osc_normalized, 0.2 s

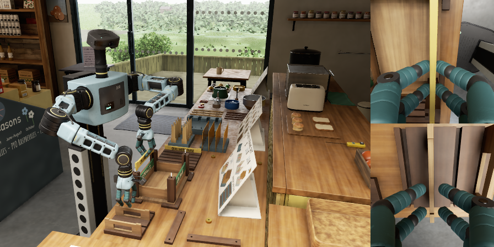R 464 -340 874, 0 0 -100, 25 -97 0, 15, tips 19 -16 131, 19 16 131, -19 16 131, -19 -16 131. L 353 -42 958, 2 -2 -100, -97 -26 -2, 1, tips 19 10 130, 19 -8 131, -19 -8 131, -19 9 131. Base. Camera 1259 -1248 1676, -46 82 -35, 87 49 0

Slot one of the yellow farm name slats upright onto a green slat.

[0.000, 0.000, 0.000, 0.000, 0.000, 0.000, 0.72, 0.000, 0.000, 0.000, 0.000, 0.000, 0.000, 0.000, 0.000, 0.000, 0.000, 0.000, 0.000, -0.003, 0.008, -0.014, 0.000, 0.000, 0.000, 1.00, 0.000, 0.000, 0.000, 0.000, 0.000, 0.000, 0.000, 0.000, 0.000, 0.000, 0.000, 0.000, 0.000, 0.000, 0.000]
